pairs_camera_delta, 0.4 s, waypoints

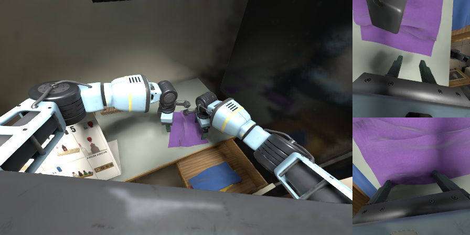R 131 64 721, 0 64 77, -19 -75 63, 108. L -35 40 646, 1 65 76, -7 76 -64, 45. Base. Head 5 50. Camera 1406, 0 -64 -77

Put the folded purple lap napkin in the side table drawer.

R: position x=+2 y=-11 z=-9 rotation rx=+0.4 ry=+0.2 rz=-0.1 grip=-21 | L: position x=+10 y=-2 z=+21 | base forward=+0 left=+0 turn_left=+0.0
